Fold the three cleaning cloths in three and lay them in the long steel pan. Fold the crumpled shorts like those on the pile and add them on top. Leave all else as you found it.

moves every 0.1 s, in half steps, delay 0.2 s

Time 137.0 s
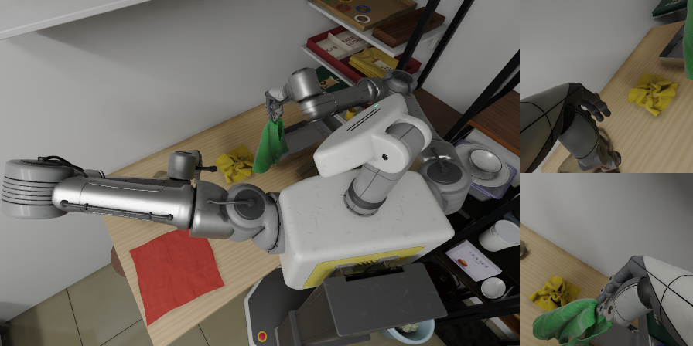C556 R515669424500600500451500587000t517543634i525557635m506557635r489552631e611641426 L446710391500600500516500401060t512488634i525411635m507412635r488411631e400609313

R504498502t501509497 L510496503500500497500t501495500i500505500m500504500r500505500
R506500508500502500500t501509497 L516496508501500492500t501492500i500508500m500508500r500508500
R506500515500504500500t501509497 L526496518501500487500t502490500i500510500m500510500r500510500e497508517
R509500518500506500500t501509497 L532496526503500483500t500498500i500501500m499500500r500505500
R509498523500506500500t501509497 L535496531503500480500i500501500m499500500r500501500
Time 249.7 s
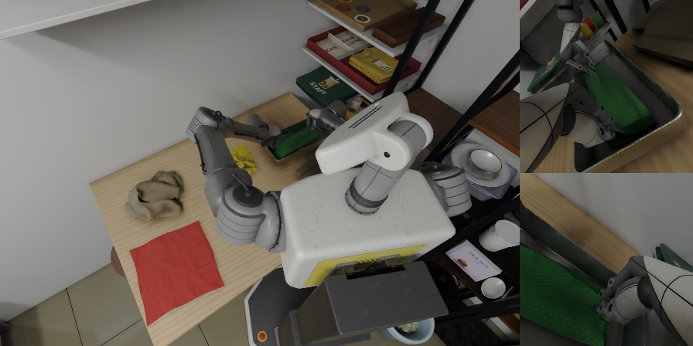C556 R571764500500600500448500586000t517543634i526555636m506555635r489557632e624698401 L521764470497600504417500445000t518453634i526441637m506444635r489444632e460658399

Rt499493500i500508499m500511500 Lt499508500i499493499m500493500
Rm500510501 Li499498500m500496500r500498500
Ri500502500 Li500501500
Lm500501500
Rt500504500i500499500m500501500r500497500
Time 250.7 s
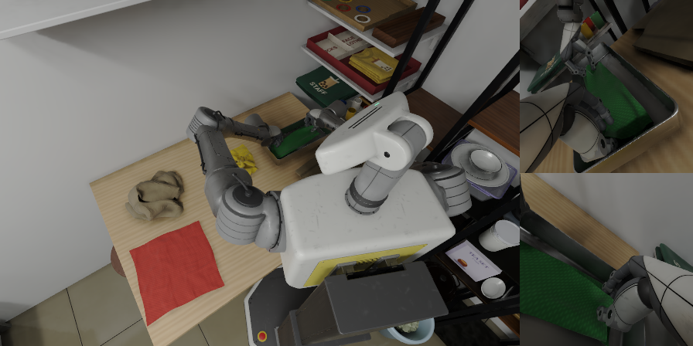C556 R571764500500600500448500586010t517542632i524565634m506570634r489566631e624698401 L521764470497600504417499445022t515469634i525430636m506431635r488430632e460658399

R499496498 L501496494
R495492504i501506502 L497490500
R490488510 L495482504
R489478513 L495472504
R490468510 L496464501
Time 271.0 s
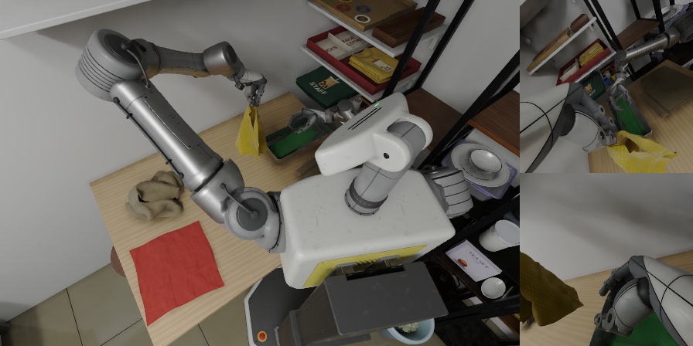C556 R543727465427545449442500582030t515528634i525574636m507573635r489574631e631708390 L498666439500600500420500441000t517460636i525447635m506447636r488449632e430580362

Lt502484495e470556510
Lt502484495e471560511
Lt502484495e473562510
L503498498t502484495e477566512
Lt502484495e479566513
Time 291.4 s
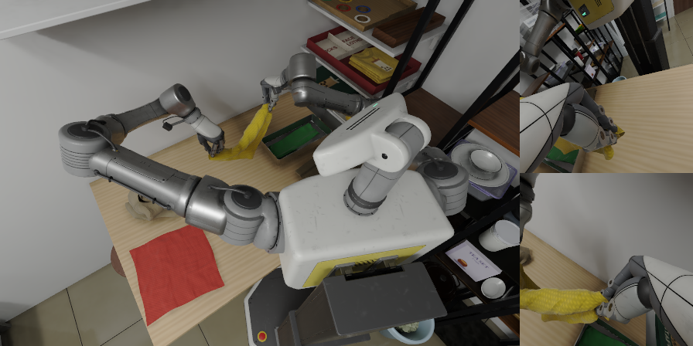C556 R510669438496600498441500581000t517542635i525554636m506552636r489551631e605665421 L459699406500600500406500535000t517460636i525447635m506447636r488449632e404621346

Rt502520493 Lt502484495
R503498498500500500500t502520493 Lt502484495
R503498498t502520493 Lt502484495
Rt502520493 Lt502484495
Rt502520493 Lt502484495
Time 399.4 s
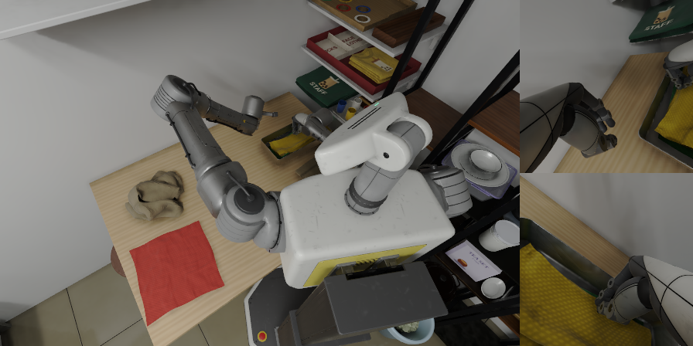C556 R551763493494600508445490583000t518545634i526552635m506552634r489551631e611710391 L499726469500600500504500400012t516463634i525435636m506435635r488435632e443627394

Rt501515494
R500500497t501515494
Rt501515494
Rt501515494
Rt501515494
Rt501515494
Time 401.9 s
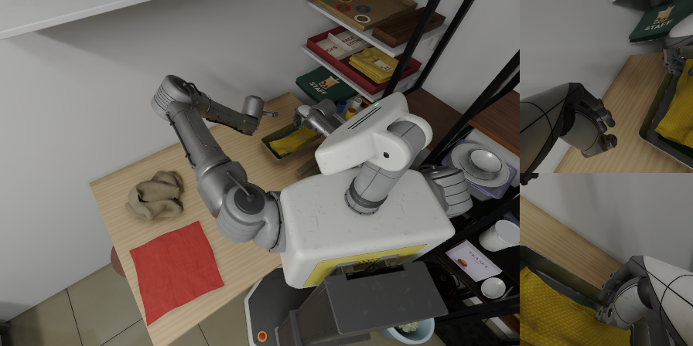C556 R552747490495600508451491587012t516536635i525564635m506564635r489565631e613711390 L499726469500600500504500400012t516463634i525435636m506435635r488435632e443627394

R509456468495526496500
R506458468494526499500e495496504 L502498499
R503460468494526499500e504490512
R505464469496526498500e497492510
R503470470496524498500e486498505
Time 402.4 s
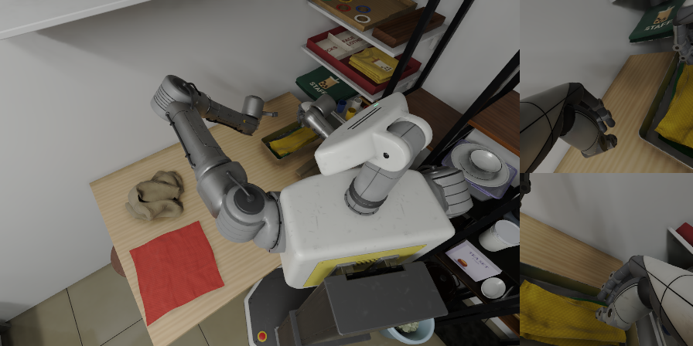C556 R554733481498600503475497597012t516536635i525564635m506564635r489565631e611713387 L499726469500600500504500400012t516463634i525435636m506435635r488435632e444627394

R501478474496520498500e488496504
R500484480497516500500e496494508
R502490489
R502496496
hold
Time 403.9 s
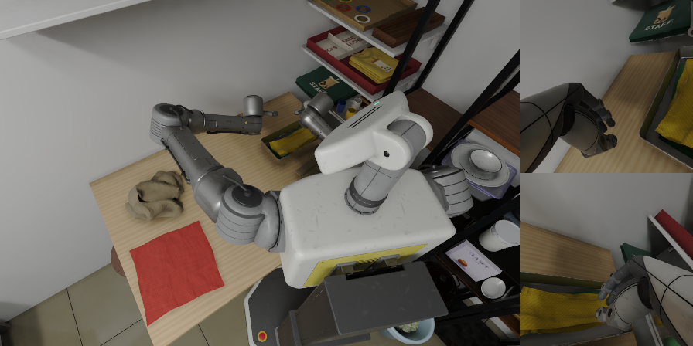C556 R555727474500600500496500600012t516536635i525564635m506564635r489565631e611712388 L499726469500600500504500400012t516463634i525435636m506435635r488435632e436645388

L503500498e511598474
Le520600473
L503498498e528596474
Le537596473
Le533572481
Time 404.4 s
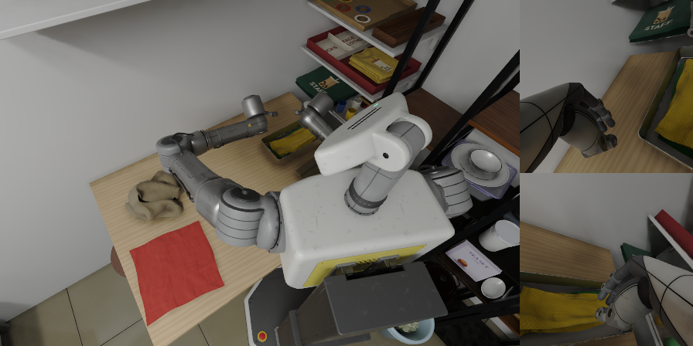C556 R555726474499600500496500600012t516536635i525564635m506564635r489565631e611712388 L499726469500600500504500400012t516463634i525435636m506435635r488435632e436670381

L500500497
hold
L502498499
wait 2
B497502501
B492505504
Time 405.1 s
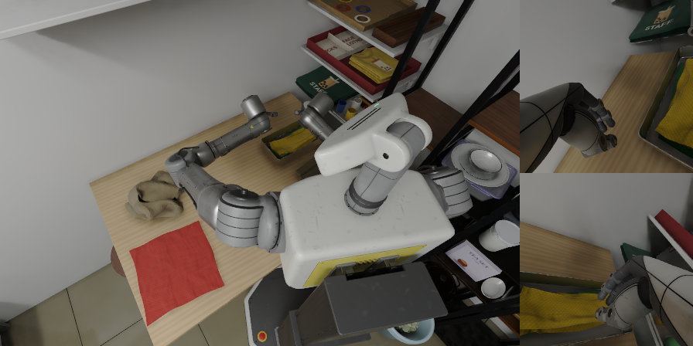C556 R555726474500600500496500600012t516536635i525564635m506564635r489565631e611712388 L499727469500600500504500400012t516463634i525435636m506435635r488435632e441684377

B485509508
B477513512
B470517516
B464520519
B459523522
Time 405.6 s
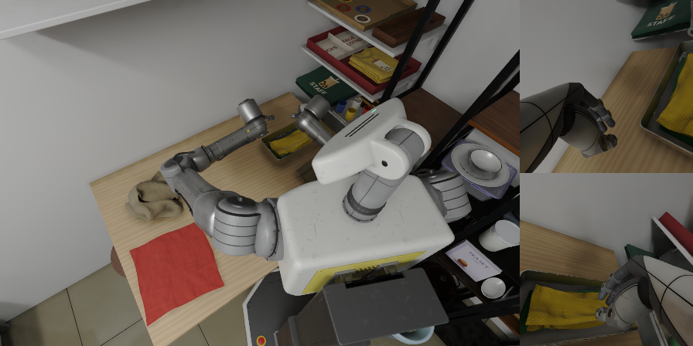C556 R549727468499600500494500600012t516536635i525564635m506564635r489565631e606712383 L493727463500600500506500400012t516463634i525435636m506435635r488435632e437684368

B454526524
B449529527
B445531529
B441533531
B438534533
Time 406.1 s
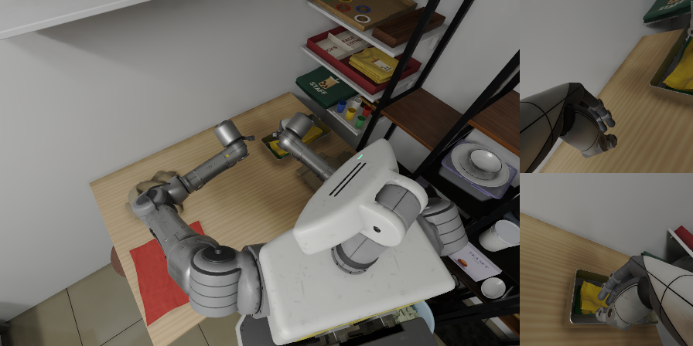C556 R527727443499600500485500599012t516536635i525564635m506564635r489565631e591712364 L472727433500600500514500401012t516463634i525435636m506435635r488435632e423684335

R503498498500502500500 B436535534
B435536534
R502498499 B434536534
B434536535
B435535535
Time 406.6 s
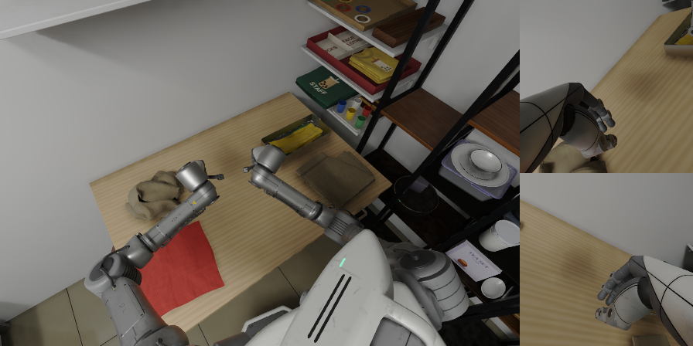C556 R499726404500600500475500597012t516536635i525564635m506564635r489565631e571712333 L445726387500600500526500403012t516463634i525435636m506435635r488435632e408684284

B437535533
B440534532
B443532530
B447529528
B451527526
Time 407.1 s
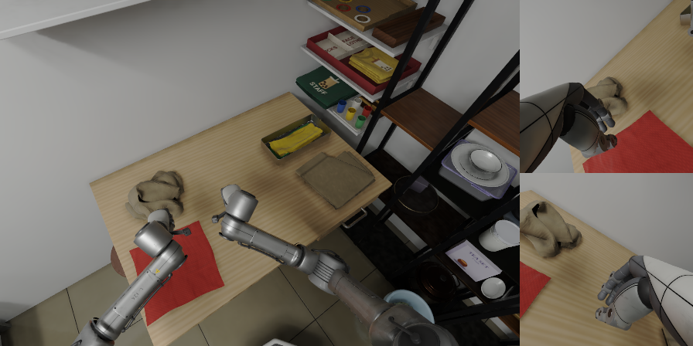C556 R474726360500600500463500593012t516536635i525564635m506564635r489565631e555712298 L423726337500600500537500407012t516463634i525435636m506435635r488435632e399684230

B456525523
B461522520
B468518517
B475515514
B481511510
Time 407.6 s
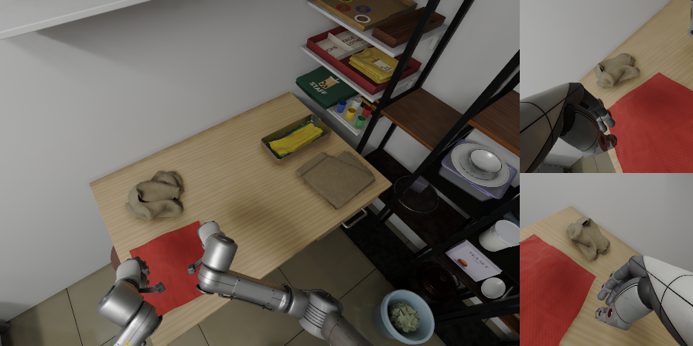C556 R461726328500600500455500590012t516536635i525564635m506564635r489565631e546712272 L412726301500600500545500411012t516463634i525435636m506435635r488435632e397684190

B487507507
hold
hold
hold
hold
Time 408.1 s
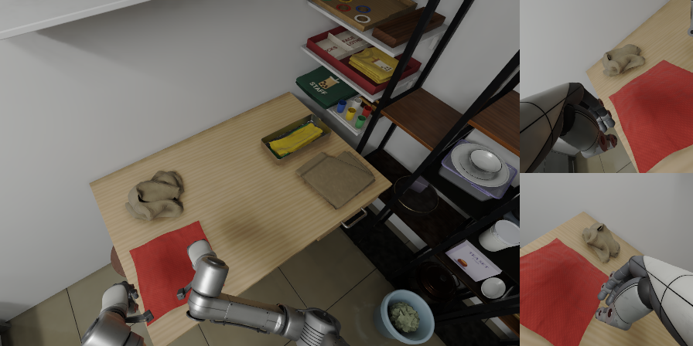C556 R455726313500600500452500588012t516536635i525564635m506564635r489565631e543712262 L407726284500600500549500413012t516463634i525435636m506435635r488435632e397684175

hold
hold
R502508496 L503508498
R502524499 L502524503
R499542498 L504540505
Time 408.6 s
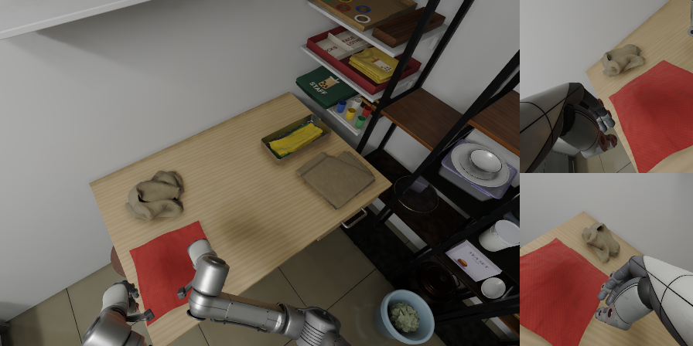C556 R455726313500600500452500588012t516536635i525564635m506564635r489565631e543712262 L407726284500600500549500413012t516463634i525435636m506435635r488435632e397684175

R498550497 L502550506
R498558494 L504558505
R500562493e514508495 L504562505
R499564496e519502506 L504564505501502502500
R500564497e515500507 L505566506
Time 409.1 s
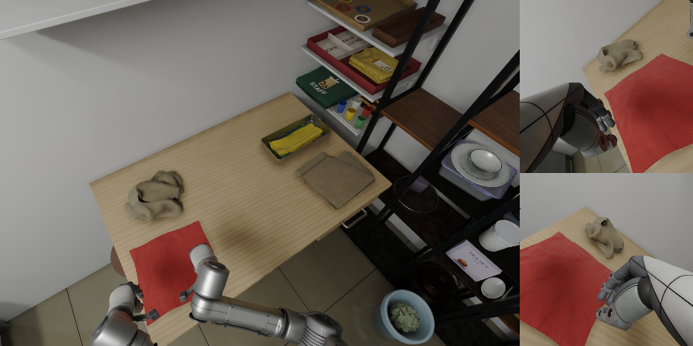C556 R455736313500600500452500588012t516536635i525564635m506564635r489565631e545715259 L408736285500600500549500413012t516463634i525435636m506435635r488435632e401689176

R499564496e506504495 L503564508
R499564496500502500500e501508487 L504564505
R498560494e497508485 L502560503
R498554494 L504554505
R499542496501500502500 L504542505
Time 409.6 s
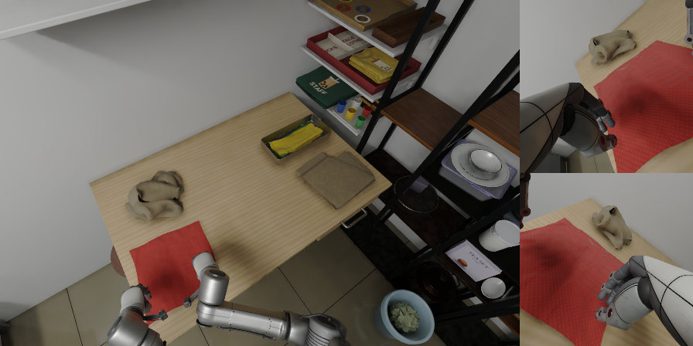C556 R454755312500600500452500588012t516536635i525564635m506564635r489565631e548717258 L408755288500600500548500412012t516463634i525435636m506435635r488435632e407695177

R500530497 L504530502
R500516497 L502514499
L502504499
hold
hold
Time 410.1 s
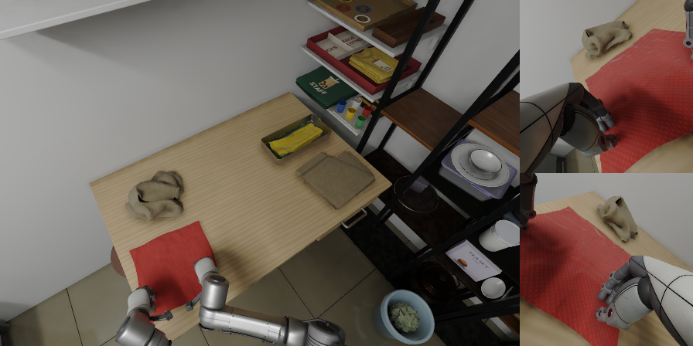C556 R453765311500600500453500588012t516536635i525564635m506564635r489565631e548718255 L408765289500600500548500412012t516463634i525435636m506435635r488435632e411699178

hold
R503500500 L502498499
R503502500 L502500499
R502502499
R500502497
R500502497
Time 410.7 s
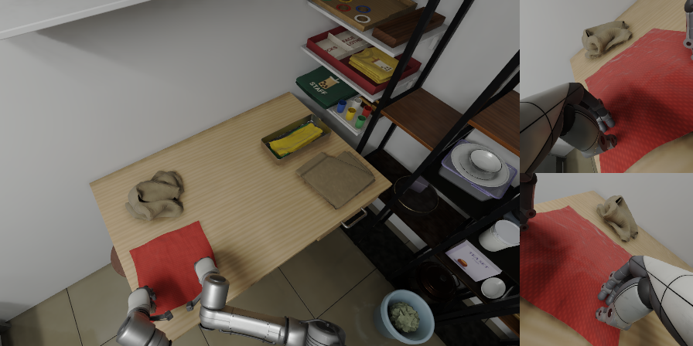C556 R454766311500600500453500588012t516536635i525564635m506564635r489565631e548718255 L408765289500600500548500412012t516463634i525435636m506435635r488435632e412699179

R502502499
R502502499 L500500497
hold
L502498499
hold
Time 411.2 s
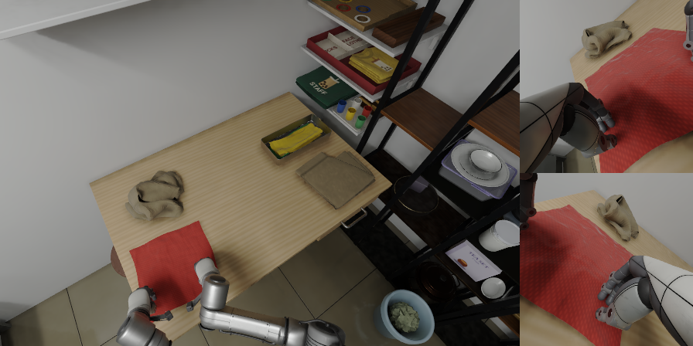C556 R453767311500600500453500588012t516536635i525564635m506564635r489565631e548719255 L408766289500600500548500412012t516463634i525435636m506435635r488435632e412700179

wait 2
Rt500500499
R502502499 L502500499
L502502499
hold
R502502499r500499500
Rt500504499i499498499m500499499r500496500 L502500499
R503504498t501508498i499496499m500498499r500495500
Rt501509498i499496499m500498499
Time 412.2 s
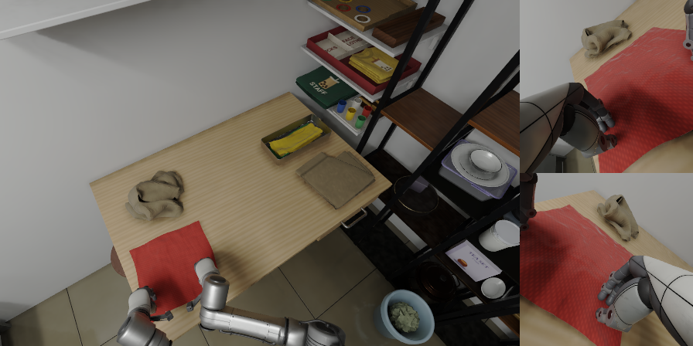C556 R453767311500600500453500588012t516536634i525564635m506564635r489565631e548719255 L408766289500600500548500412012t516463634i525435636m506435635r488435632e412700179

Rt500507498i499496499m500498500 L502500499
Rt500504499r500499500
Rt499500500i500499500r500498500
Rt499497501i501501500
Rt499496502i501501501
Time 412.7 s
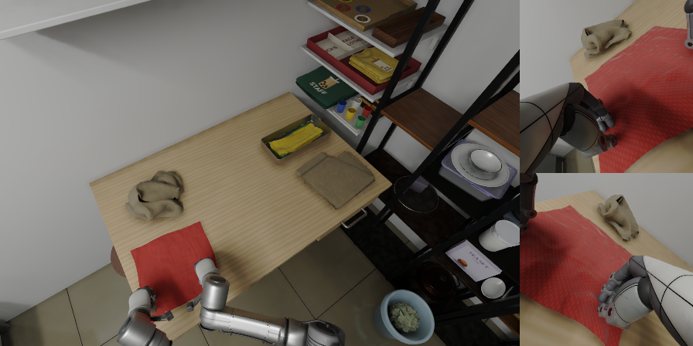C556 R453767311499600500453500588000t518545632i524560634m506562634r489560631e548719254 L408767289500600500548500412012t516463634i525436636m506435635r488435632e412700179

Rt499496502i500502501m500501501
Ri500502501
R502502499m500500501r500499500
Rt499497501 Li499500499
hold
R503502498r500499500
R506502495 L504500495
R508504491500498500500 L507498490t500501500i501500501
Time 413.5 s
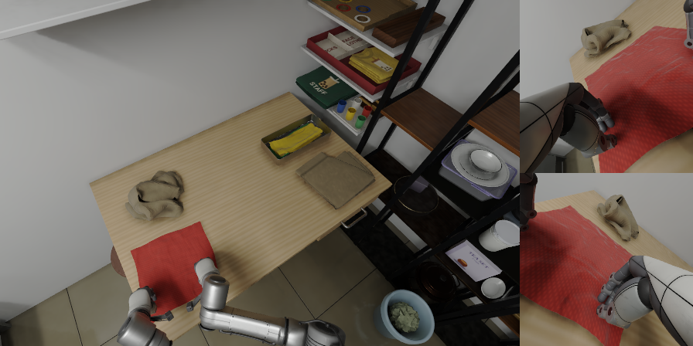C556 R453767311500600500453500588003t517542633i524561635m506561635r489557631e548719254 L408767289500600500548500412012t516463634i524436635m506435635r488435632e412700179

R511504487 L511498484
R513502483500498500500 L513500481500498500500
R514504482499498498500 L516500478
R514504482499496498500 L516502478499496498500
R516504481 L516502478
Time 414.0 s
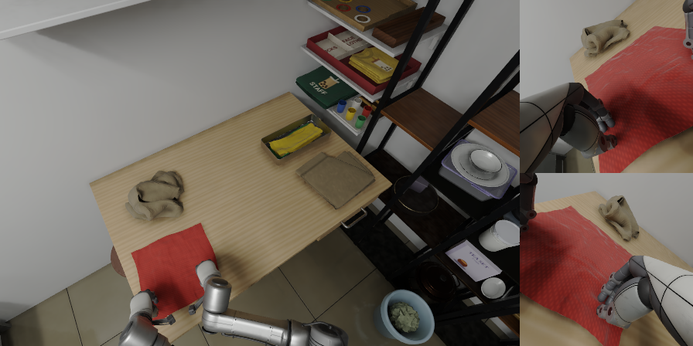C556 R455767309500600500451499587004t517541634i524562635m506561635r489557631e550720253 L410767286500600500549501413013t516464634i525435636m506435635r488435632e412701176

R516504481500498500500 L516502478
R516504481500496500500 L518504477500498500500
R516504481 L517504475500496500500
R514504482499498498500 L515502477
R513504483499498498500 L515504479497498500500
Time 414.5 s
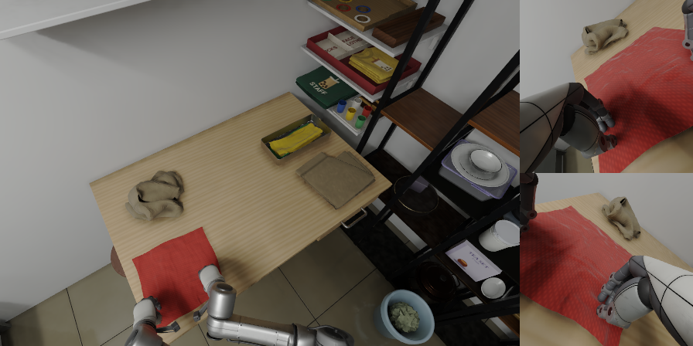C556 R458767305500600501449499586004t517541634i524562635m506561635r489557631e554722251 L415767280500600501551501414012t516464634i525435636m506435635r488435632e412704171

R512504486 L511504484i499500500
R510504490 L509504488i499500499
L507504492
hold
R503504498
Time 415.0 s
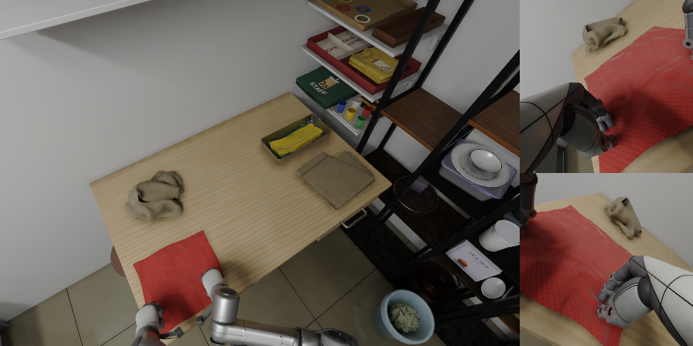C556 R461767302500600500448500585004t517541634i524562635m506561635r489557631e557723250 L417767277500600500552500414012t516464634i524435635m506435635r488435632e412706168

Lt500498500m500501500r500503500
R503504498500498500500 L502502496500498500500t500494498i500503499m500502499r500505500
R505504494 L505502494t501491497i500504499m500503499
R508504491 L507502490t500493498
R511504487 L512502486t500497499
R514504485499498498500 L513502483500498500500t498508503i501496502m500497502r500495500
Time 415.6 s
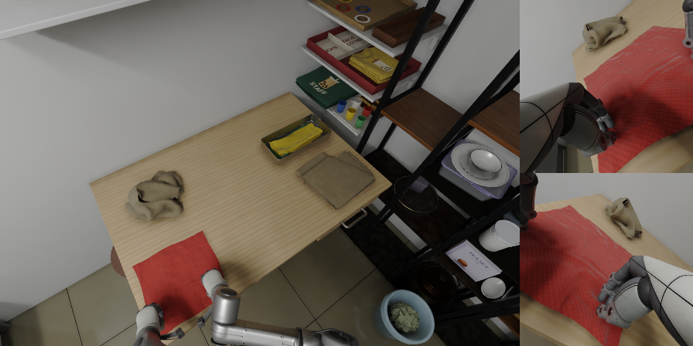C556 R461767301500600501447499585004t517541634i524562635m506561635r489557631e558723250 L418767276500600500553500415003t518456632i524438634m506438634r489440632e413706167

R502498499500500500500 L500498500500500500500i501495502m500496502
Li501495502m500496501
Lt499504501m500496501
Rt500499500
Li500497501
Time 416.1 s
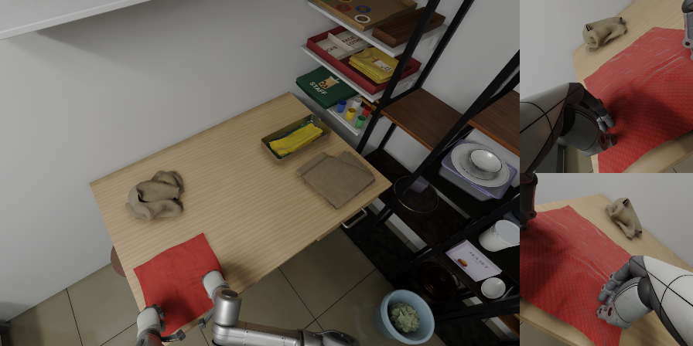C556 R462767300500600501447500585006t517539634i524562635m506561635r489557631e558724249 L418767275500600500553500415010t516462634i525436635m506436635r488435632e413707166

Lt499503500
R503500498 L504502495i500497501
R504502495 L506502491
R507502490 L509502486i501497501
R511504487500498500500 L513504483500498500500t500499500m500501500
R514504485 L515504479
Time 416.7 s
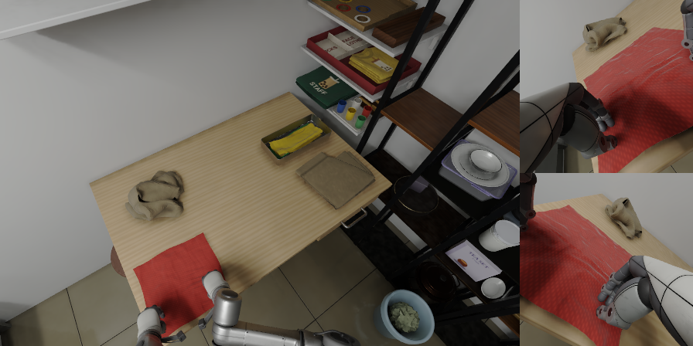C556 R462767300500600501447499585006t517540634i524562635m506561635r489557631e559724249 L419767274500600500553500415016t516465634i525433636m506433636r488435632e413707166

R514504482500498500500 L517504475498498501500i500501499
R514504482 L517504475498498501500i500502499m500501500
R514504482499498498500 L517504475497498500500i499503499
R514504482 L517502475497498500500
R511504482498498501500 L516502478i499503499m500501499
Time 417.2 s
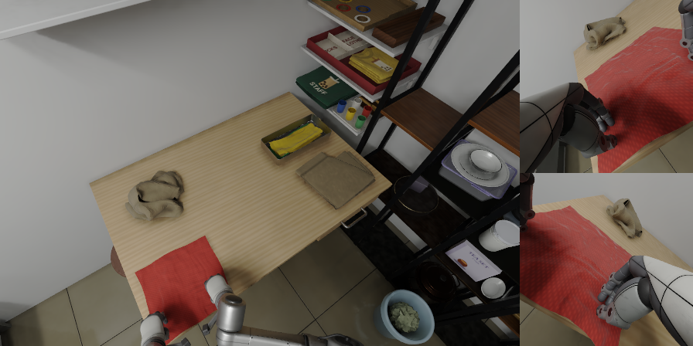C556 R465767296500600501446499584005t517541634i524562635m506561635r489557631e562725247 L423767269500600501554501416014t516464634i526433636m506435636r488435632e414709162

R511504484498498501500 L513504481500498500500
R509504488 L511502484500498500500i500502500
R507504492 L507502490
Lm500499501
Lt500502501
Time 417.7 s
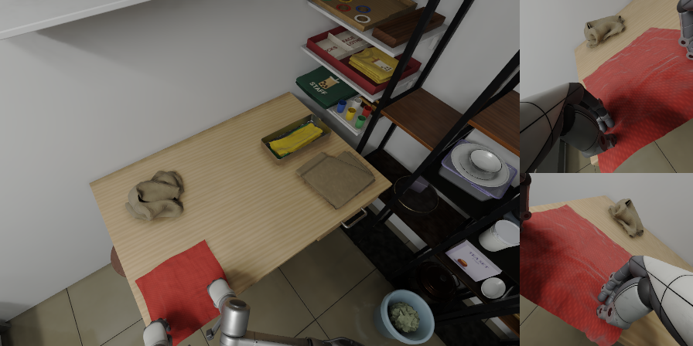C556 R467767293499600500445499583005t517540634i524562635m506561635r489557631e565726245 L426767264500600500555501417010t516462634i525436635m506436635r488435632e415711158

hold
Li500499500
Lt499503501
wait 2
R500494497 L502494499
R500486497 L502486499t499504500
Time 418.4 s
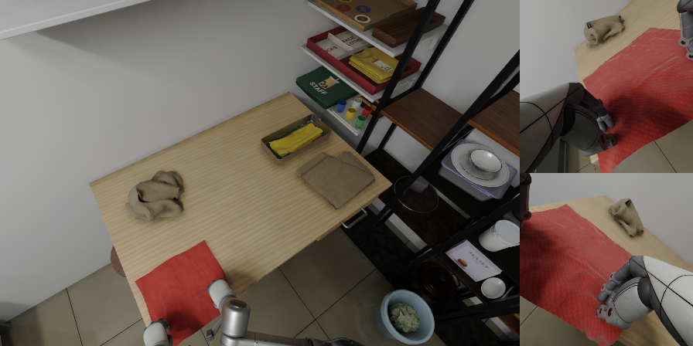C556 R467767293500600500445499583005t517540634i524562635m506561635r489557631e565726244 L426767264500600500555500417011t516462634i525436635m506435635r488435632e415711158

R502486499 L500484500t500502500
R502490499t500498500i500502500m500503500r500507500 L502490499t500499499
Rt500497500i500503500
Rr500507500
Rm500501500 Li500499500r500499500
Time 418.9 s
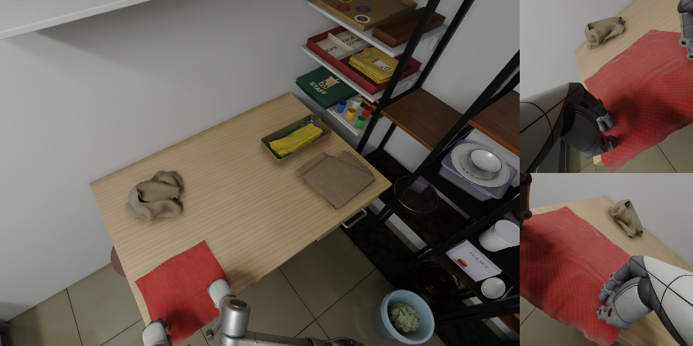C556 R467765293500600500445500583009t517538634i524563635m506563635r489560631e565726245 L426765264500600500555500417014t516465634i525436635m506435636r488435632e414711158

R503494498503498500500t499496500i500504500m500504500r500505500 L500492497501500502500t499504500i500495500m500496500r500496500
R505484496508498504500t499493500i500507500m500507500r500508500 L502482493506498505500t499507500i500492500m500492500r500492500
R510478493513498508500t498490500i500510501m500510500r500510500 L505478486513498508500t498510500i500490500m500490500r500490500
R515478487516498511500t498490500i500511501m500511500r500511500 L509480481517498510500t498511500i500489500m500489500r500489500
R521482482519498513500t498490500i500510500m500511500r500510500 L508484474519498513500t498510500i500491500m500491500r500490500
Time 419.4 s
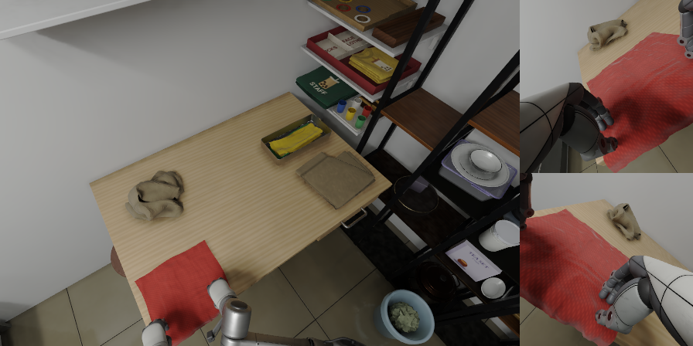C556 R468763293498600504444496583022t515532634i524570635m506569635r489570631e566726244 L426763264498600503556504417024t515469634i525429635m506430636r488429632e414711157

R525484479521500515500m500507500r500507500 L512486469521500515500i500494500m500494500r500494500
R529488476522500516500 L515488467522500516500e512514452
R531492475522500516500 L518490467523500515500t500501500e514514452
R530494473523500515500 L518494467523500515500e519516451
R528496474525500517500 L517498465522500516500e522518452
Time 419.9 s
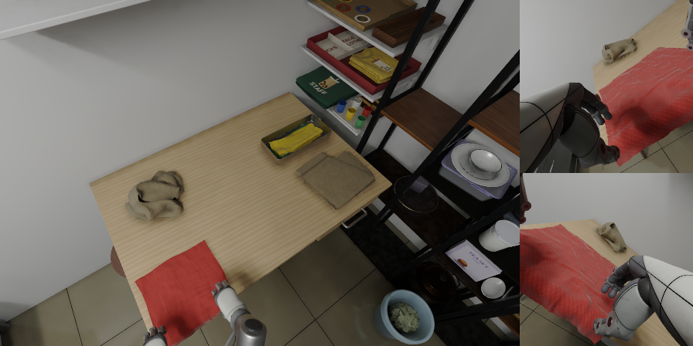C556 R473759289486597521445475580045t514520634i524581635m506582635r489582631e577729237 L428758258485597521555525420046t514480634i525419635m506419636r488418632e417715146

R527500475523498518500 L516500468522500516500e521516455
R525504477522498516500 L516502471523500515500e524514458
R523506478522500516500e536502458 L514506472523500515500e523512461
R523508478522500516500 L514510472522500516500e521512465
R525512479523500515500 L514512472522500516500e520510470
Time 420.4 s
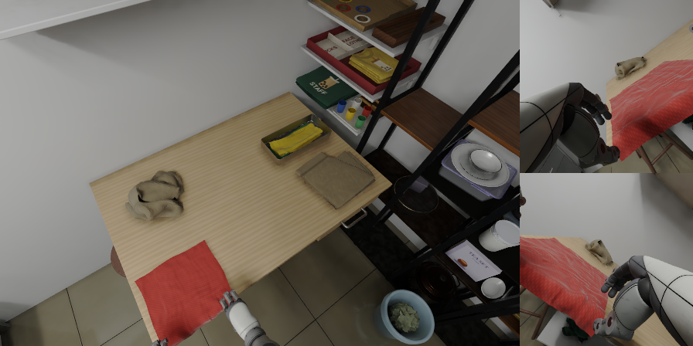C556 R479758283472587540450452572045t514520634i524581635m506582635r489582631e590731224 L432757251473588540550548428046t514480634i525418635m506418636r488418632e422719133

R523514481523500515500 L515514474523500515500e518508474
R520518480522500516500 L514516475523500515500e516506481
R517520483522500516500 L512518479523500515500
R515522487522500516500 L510520483522500516500
R512522489522500516500 L509522486522500516500
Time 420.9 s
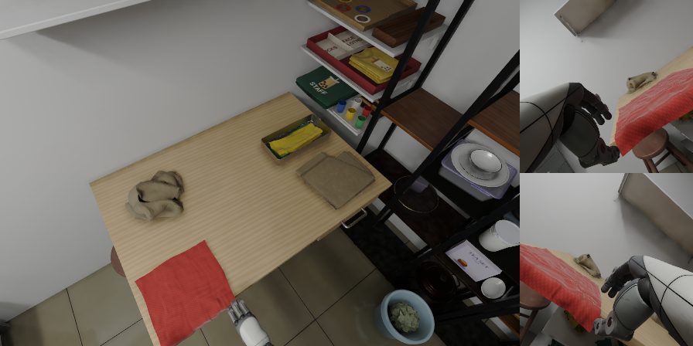C556 R484760279462573557458432560045t514520634i524581635m506582635r489582631e598731215 L434760245461573556542568440046t514480634i525418635m506418636r488418632e427721125

R510524493522498516500 L506522491522500516500
R504526495522498516500 L504524495523500515500
R502528499522500516500 L502528499522500513500
R500532500521500515500 L500532500519500513500
R500530500516500511500 L498530501516500511500
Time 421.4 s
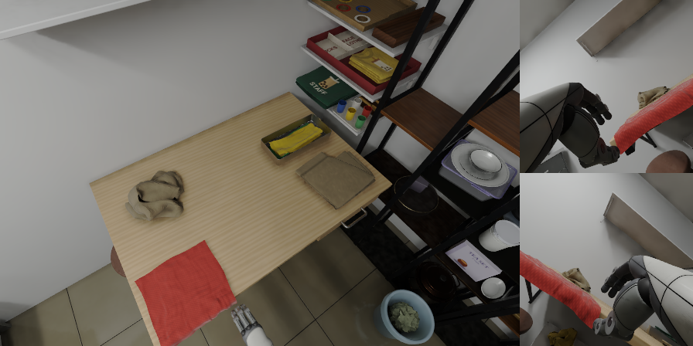C556 R486766277452554569469416544045t514520634i524581635m506582635r489582631e599729222 L436766243452553569531584456046t514480634i525418635m506418636r488418632e430723127

R498524501512500509500 L497524502513500511500
R498514501508500504500 L500514503508500507500
R500504500504500502500 L500506500
R502500499
hold
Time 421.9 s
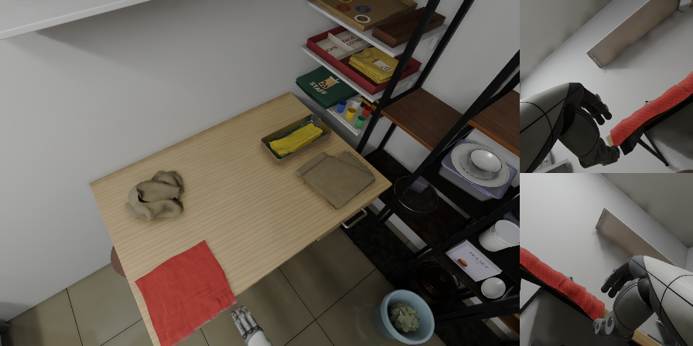C556 R485772278448541575476409533045t514520634i524581635m506582635r489582631e591730226 L435772244448541575523591467046t514480634i525418635m506418636r488418632e434726134

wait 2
Rt500498500i500502500m500502500r500502500 Lt500502500i500498500m500498500r500498500
R500500500504500502500t499495500i500505500m500505500r500505500 L502500499504500502500t499505500i500495500m500495500r500495500
R500504500506500505500 L501502502508500504500
R497508502510500507500 L498504504512500509500
R496508505513500508500 L496504505514500509500
